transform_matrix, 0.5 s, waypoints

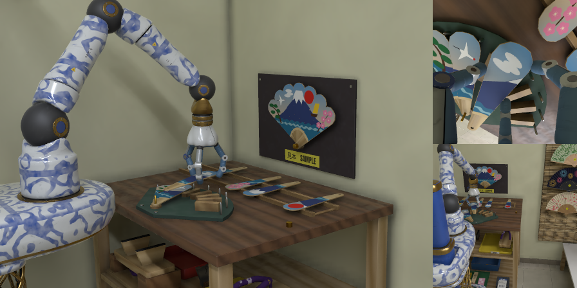R 504 -10 70, 1 5 -100, 25 -97 -5, 72, tips 0 -37 147, 40 25 146, -40 24 147. Base. Camera -391 -1358 473, 56 80 -19, 82 -58 -3
matrix: 0.969 0.246 0.007 0.504 0.246 -0.968 0.053 -0.010 0.020 -0.050 -0.999 0.070; gripper: 0.072; thumb: 0.000 -0.037 0.147; index: 0.040 0.025 0.146; middle: -0.040 0.024 0.147
base: 0.000 0.000 0.000

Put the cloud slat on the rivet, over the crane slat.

matrix: 0.972 0.235 0.015 0.495 0.234 -0.971 0.046 -0.005 0.025 -0.041 -0.999 0.068; gripper: 0.069; thumb: 0.000 -0.034 0.146; index: 0.040 0.023 0.146; middle: -0.040 0.023 0.146
